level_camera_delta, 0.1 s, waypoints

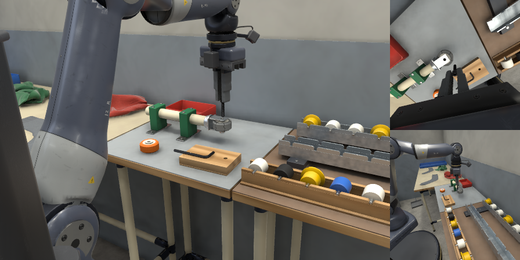R 57 244 832, 0 100 0, 63 0 -77, 12. Base. Camera 384, -2 37 93, 100 5 0

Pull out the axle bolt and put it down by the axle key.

R500512432500517500488
